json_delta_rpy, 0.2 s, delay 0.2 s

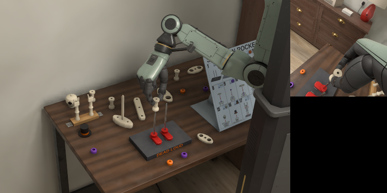R 227 321 206, -17 -9 -98, -43 90 -1, 6, tips 20 40 148, 21 77 149, 8 54 76, -14 51 67. Base. Camera -1049 776 1216, 76 -25 -60, -28 -96 3

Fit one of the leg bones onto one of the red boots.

{"arm": {"position": {"x": 0.8, "y": 0.3, "z": -15.3}, "rotation": {"roll": -2.5, "pitch": 5.5, "yaw": -0.1}, "grip": 0.00}}
